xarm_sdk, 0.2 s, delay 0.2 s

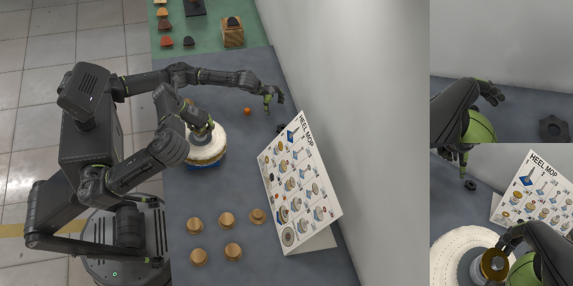R 400 42 982, 3 1 -100, 96 -27 2, 44, tips 15 16 124, 24 76 125, 6 74 125, -10 43 56, -22 42 51. L 730 187 883, 19 -23 -95, -78 -63 0, 70, tips 15 -4 124, 24 -89 125, 6 -89 125, -10 -40 66, -21 -39 60. Base. Camera 336 -920 2182, 7 59 -80, 99 -15 -2
right.set_servo_cartesian([399.6, 42.0, 982.4, 178.6, -1.2, 74.1])
right.set_gripper_position(390)
right.move_thumb(15.5, 15.7, 124.4)
right.move_index(24.0, 75.6, 125.4)
right.move_middle(6.1, 73.7, 125.0)
right.move_ring(-9.8, 43.4, 55.7)
right.move_little(-21.8, 42.0, 51.1)
left.set_servo_cartesian([729.9, 186.5, 883.3, -179.7, -17.6, -51.1])
left.set_gripper_position(621)
left.move_thumb(14.8, -4.1, 123.9)
left.move_index(23.6, -89.4, 125.2)
left.move_middle(6.4, -88.9, 125.4)
left.move_ring(-10.0, -40.0, 66.0)
left.move_little(-21.5, -38.7, 60.0)
base.move(0.0, 0.0, 0.0)

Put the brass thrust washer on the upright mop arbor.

right.set_servo_cartesian([399.7, 41.8, 962.4, 178.6, -1.2, 74.2])
right.set_gripper_position(257)
right.move_thumb(16.4, 27.9, 122.5)
right.move_index(23.4, 69.2, 124.4)
right.move_middle(6.0, 68.9, 123.5)
right.move_ring(-10.0, 43.0, 55.8)
right.move_little(-21.2, 41.3, 51.9)
left.set_servo_cartesian([730.0, 186.4, 883.2, -179.7, -17.5, -51.1])
left.move_thumb(14.9, -4.1, 123.9)
left.move_index(23.6, -89.5, 125.1)
left.move_middle(6.3, -89.1, 125.4)
left.move_ring(-10.1, -40.1, 65.8)
left.move_little(-21.3, -38.7, 60.0)
